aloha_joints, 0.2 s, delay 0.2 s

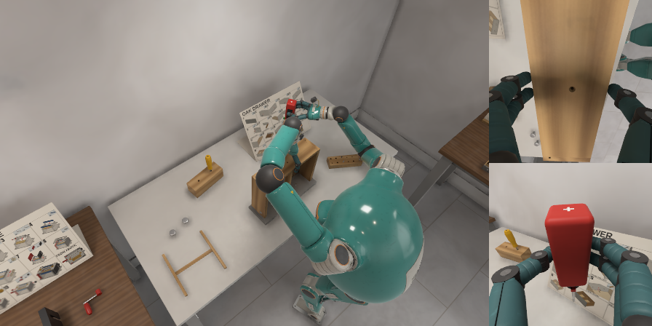R joints 32 46 22 128 -131 70 -79, 551 -328 336, 94 25 -25, 26 -97 1, 35, tips 0 -26 144, 12 26 147, -12 26 146. L joints 138 28 -95 84 -55 78 -114, 417 -90 280, 0 0 -100, -98 21 0, 98, tips 0 58 145, 12 -57 147, -12 -57 147. Torso joints 450. Base. Camera 42 684 1403, 37 -47 -80, -79 -61 -2
[2.404, 0.490, -1.658, 1.472, -0.968, 1.365, -1.994, 0.78, 0.000, 0.058, 0.145, 0.012, -0.057, 0.147, -0.012, -0.057, 0.147, 0.562, 0.796, 0.389, 2.238, -2.284, 1.218, -1.387, 0.27, 0.000, -0.026, 0.144, 0.012, 0.026, 0.147, -0.012, 0.026, 0.146, 0.450, 0.000, 0.000, 0.000]

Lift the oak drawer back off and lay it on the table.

[2.404, 0.491, -1.658, 1.472, -0.968, 1.365, -1.994, 0.59, 0.000, 0.031, 0.145, 0.012, -0.033, 0.147, -0.012, -0.033, 0.146, 0.562, 0.797, 0.390, 2.239, -2.284, 1.219, -1.386, 0.16, 0.000, 0.016, 0.120, 0.012, -0.010, 0.131, -0.012, -0.010, 0.130, 0.450, 0.000, 0.000, 0.000]
